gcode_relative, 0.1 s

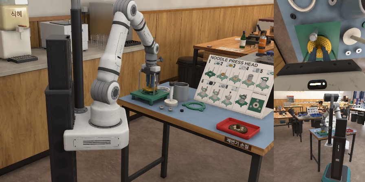R 333 366 94, 0 0 -100, 67 -74 0, 19. Base. Camera 49 -1415 656, 11 94 -32, 99 -11 3

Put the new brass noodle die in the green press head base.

G91 G1 X-0.2 Y0.5 Z-2.0 A0.0 B0.0 C0.0 S0.0
